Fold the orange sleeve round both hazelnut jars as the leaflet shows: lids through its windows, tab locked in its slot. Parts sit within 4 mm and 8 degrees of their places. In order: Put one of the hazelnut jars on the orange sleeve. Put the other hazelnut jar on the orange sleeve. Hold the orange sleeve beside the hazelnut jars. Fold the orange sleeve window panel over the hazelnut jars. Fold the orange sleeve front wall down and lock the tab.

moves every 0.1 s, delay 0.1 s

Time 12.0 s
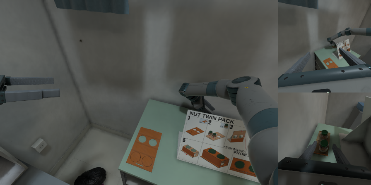C540 R623671395577560477472500404070e597579346 L426569343579534551559478423128e349601249

R528523491
R521515493
R514509495
R507504497
hold
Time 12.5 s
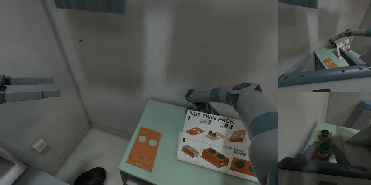C540 R633680393577560478473500404070e599585343 L426569343579534551559478423128e349601249

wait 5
R499498498
hold
hold
hold
R500498499500500500460
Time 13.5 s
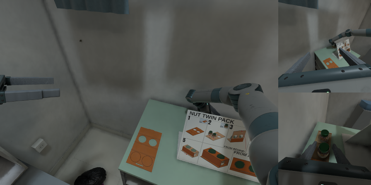C540 R633680392577560478473500404070e600585343 L426569343579534551559478423128e349601249

R500499499500500500460
R500499499500500500460
R500499498500500500490
R500499498500500500490
R500499498500500500490
R500498498
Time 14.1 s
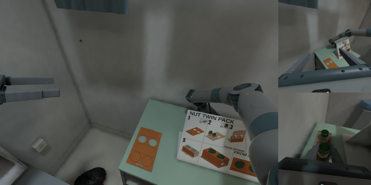C540 R634680392577560478473500404043e600585343 L426569343579534551559478423128e349601249

R500494499
R499489499
R496481500
R489475501
R472476504
R455480506500499499500e479493513
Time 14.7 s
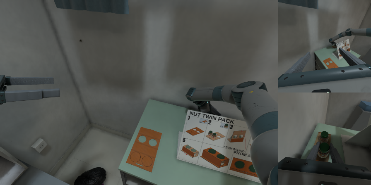C540 R632675393577561478473500404043e602582343 L426569343579534551559478423128e349601249

R436487509500498499500e465499518
R425492510500497499500e455503520
R418495509500497500500e450507519
R417496507500497500500e447508517
R417496502500497500500e446508515
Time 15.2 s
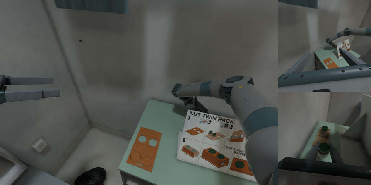C540 R607670397578560481476500403043e590580349 L426569343579534551559478423128e349601249

R417496497500497500500e446508513
R418496490500496500500e449507510
R420497483500495500500e452505508
R424497472500495500500e457497507
R429497462500495500500e458490508
